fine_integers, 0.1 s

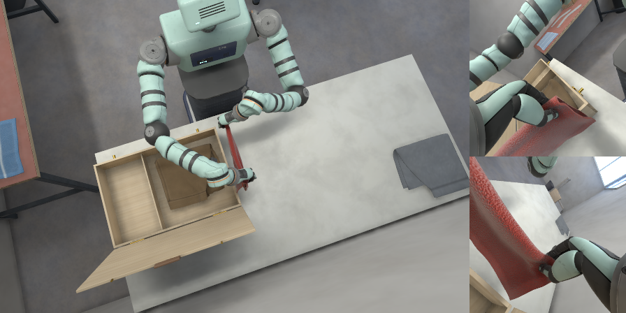R 618 -35 1061, 21 0 -98, 0 100 -1, 1, tips 15 38 102, 17 52 106, 4 49 105. L 384 -37 1062, 0 0 -100, -1 100 0, 0, tips 15 -32 104, 18 -45 106, 5 -41 104. Base. Camera 751 -132 2243, -19 7 -98, 31 95 1
61834,-3542,106119,-81,29350,-78,62,1522,3755,10163,1721,5212,10575,386,4940,10526,38366,-3732,106201,-203,31382,-30,0,1506,-3235,10382,1823,-4537,10642,458,-4145,10393,0,0,0

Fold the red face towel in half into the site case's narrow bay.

61917,-3530,106080,-72,29347,-83,48,1856,6732,8222,1625,2373,9051,380,3583,9785,38414,-3730,106181,-200,31386,-28,0,1904,-7028,7945,1438,-1437,8820,453,-3078,9695,-27,-6171,1
